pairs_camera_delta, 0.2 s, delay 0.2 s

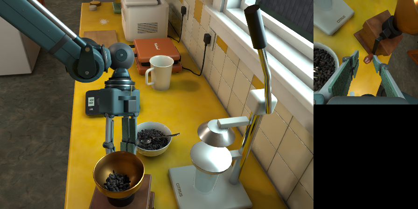R -110 163 777, -1 100 4, -65 2 -76, 52. Camera 682, 3 -79 -61

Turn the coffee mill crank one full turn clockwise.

position x=+52 y=+15 z=-2 rotation rx=+10.5 ry=+41.8 rz=-8.1 grip=-1
